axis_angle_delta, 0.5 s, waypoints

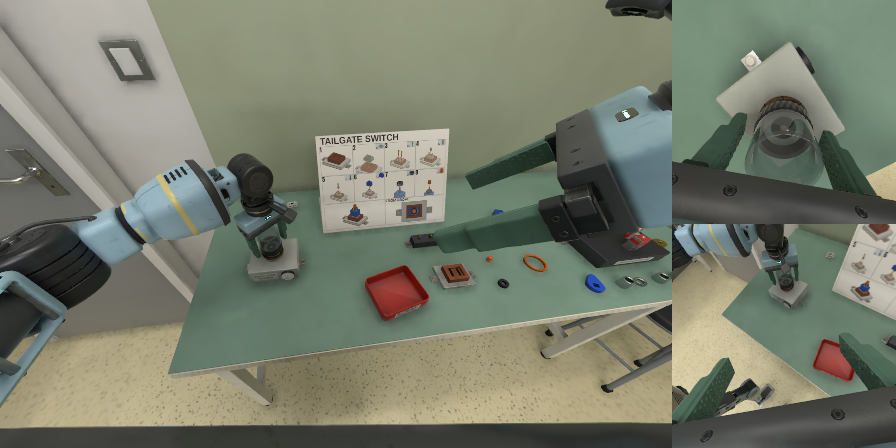R 347 -133 416, 37 57 -73, 82 -58 -4, 110. L 569 171 96, -1 1 -100, -75 66 1, 76. Base. Camera 172 -1 563, 71 0 -71, -1 -100 0

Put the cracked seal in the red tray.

right position: 0.0 0.0 0.0
left position: 0.0 0.1 0.0; rotation: -0.01 -0.01 -1.00 7.3; gripper: 1.7
base: 0.0 0.0 0.0
